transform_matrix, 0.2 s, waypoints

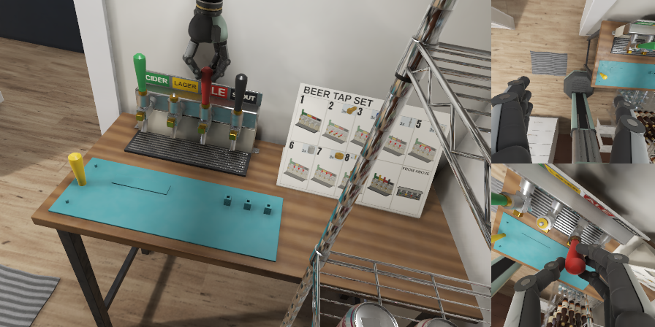R 645 -362 283, -1 0 -100, 60 -80 -1, 27, tips 0 -20 145, 23 13 145, 0 25 147, -23 13 145. L 536 144 543, 0 0 -100, 0 -100 0, 126, tips 0 76 145, 23 -74 147, 0 -74 147, -23 -74 147. Base. Camera -111 -552 671, 75 5 -66, 17 -98 12
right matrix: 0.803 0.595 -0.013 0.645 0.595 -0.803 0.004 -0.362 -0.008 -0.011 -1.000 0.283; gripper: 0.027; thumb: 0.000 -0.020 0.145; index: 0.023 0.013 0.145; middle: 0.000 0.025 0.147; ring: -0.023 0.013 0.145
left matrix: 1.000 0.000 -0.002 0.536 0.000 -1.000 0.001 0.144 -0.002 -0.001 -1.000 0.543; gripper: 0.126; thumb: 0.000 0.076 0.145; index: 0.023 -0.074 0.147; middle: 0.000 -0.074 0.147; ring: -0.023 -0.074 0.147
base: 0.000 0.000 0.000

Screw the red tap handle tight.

right matrix: 0.798 0.602 -0.014 0.646 0.602 -0.798 0.005 -0.363 -0.008 -0.012 -1.000 0.283; gripper: 0.026; thumb: 0.000 -0.021 0.145; middle: 0.000 0.025 0.146; ring: -0.023 0.014 0.145
left matrix: 1.000 0.000 -0.003 0.537 0.000 -1.000 0.001 0.144 -0.003 -0.001 -1.000 0.543
